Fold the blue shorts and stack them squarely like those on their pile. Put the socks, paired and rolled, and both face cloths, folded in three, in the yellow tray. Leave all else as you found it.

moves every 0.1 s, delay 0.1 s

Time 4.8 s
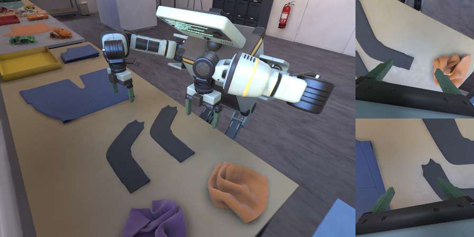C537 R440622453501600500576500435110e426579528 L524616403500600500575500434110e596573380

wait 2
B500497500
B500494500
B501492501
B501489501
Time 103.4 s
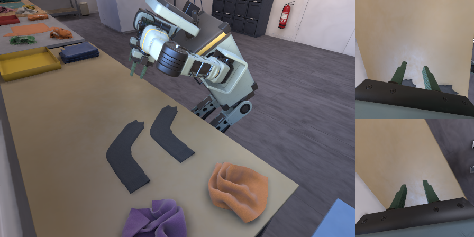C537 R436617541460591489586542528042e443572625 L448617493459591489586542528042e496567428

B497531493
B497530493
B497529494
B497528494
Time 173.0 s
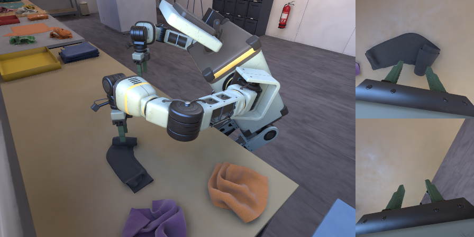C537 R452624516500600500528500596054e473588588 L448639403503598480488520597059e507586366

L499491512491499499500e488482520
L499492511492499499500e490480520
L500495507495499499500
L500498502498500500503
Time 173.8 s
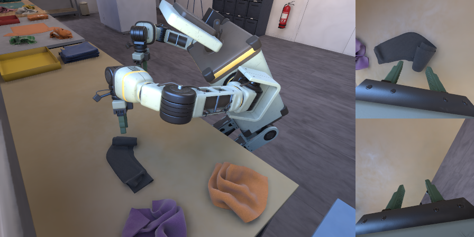C537 R452624516500600500528500596054e473588588 L448634409505594466486534593059e502579375

hold
hold
hold
L500506502498502499500
L499512503495503499500
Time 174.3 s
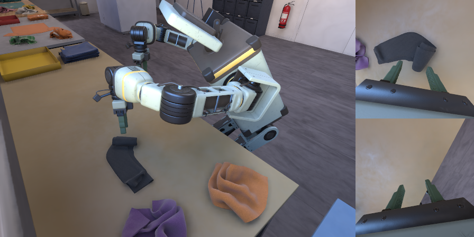C537 R452624516500600500528500596054e473588588 L448634409505594466486534593062e502579375

L499514503494504499500
L499514503495504500500
L499514503495504500500
L499514503495504500500
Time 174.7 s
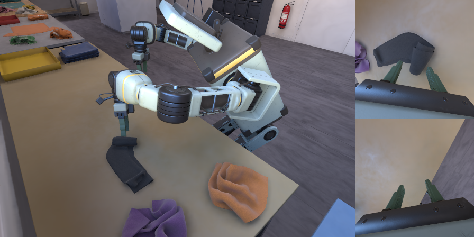C537 R452624516500600500528500596054e473588588 L448641410504591458492542590062e499581378

L499511501497503500500
L500509499
L500507497
L500507497
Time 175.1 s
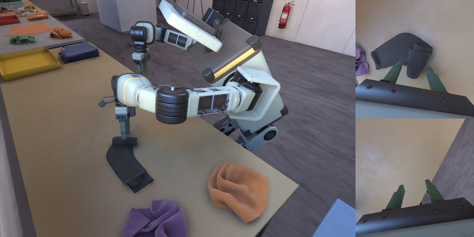C537 R452624516500600500528500596054e473588588 L447646410502589455495545589062e498583380

L500507498
L500507498
L500507498
L500507498
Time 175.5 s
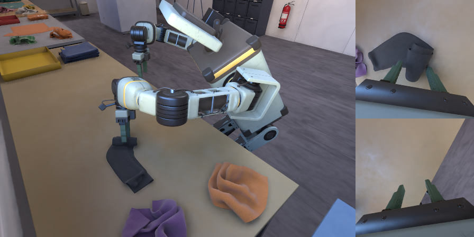C537 R452624516500600500528500596054e473588588 L447649409502589455495545589062e498584379

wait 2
L500500500
hold
L500500500499500500495
L500501499
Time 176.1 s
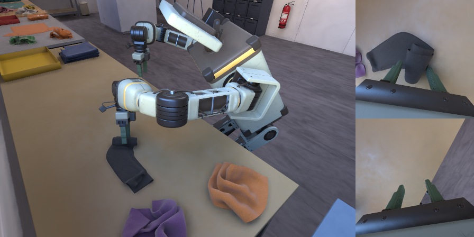C537 R452624516500600500528500596054e473588588 L447650409502589455495545589062e498585379

L500501499499500500492
L500501498498500500500
L500501499498500500493
L500501499498500499500
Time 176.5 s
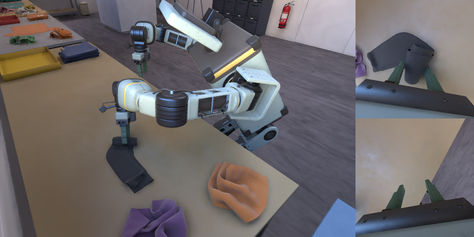C537 R452624516500600500528500596054e473588588 L447650409502589454495547588051e497585379

L500502499498500499494
L500502499
L500501499498500500495
L500501499497500500500
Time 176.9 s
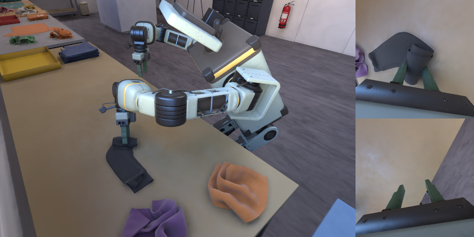C537 R452624516500600500528500596054e473588588 L447651408503587451496549587038e497586380

L500501500497500500495
L500500499497500500500e498495506
L500500499496500500496e497492508
L500500499496500500500e498495506
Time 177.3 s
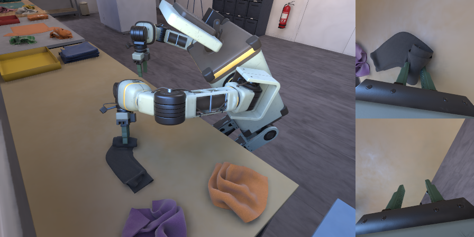C537 R452624516500600500528500596054e473588588 L447651408503585447496553585028e496585382

L500500500496500500493e498498505
L500500499
L500498499499500500493
L501498499
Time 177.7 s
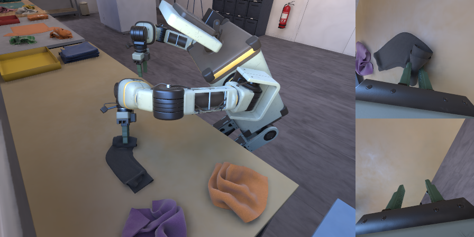C537 R452624516500600500528500596054e473588588 L447651408503582443496558582018e495583384

L500498499
L500499499
hold
hold
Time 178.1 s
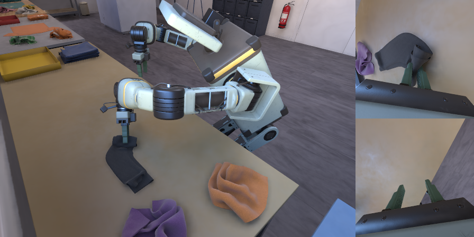C537 R452624516500600500528500596054e473588588 L447650407503582442496558582013e495583384

hold
L500498500507499501500
L500496499514499501500
L500495499517499501500
L500494499517499501500
